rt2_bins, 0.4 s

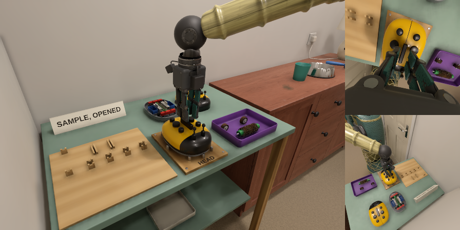R 718 -257 930, 1 0 -100, -22 -98 -1, 23. Camera 336 172 1244, 63 -60 -49, -69 -72 -1

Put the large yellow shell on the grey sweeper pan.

0 109 132 162 128 128 128 100
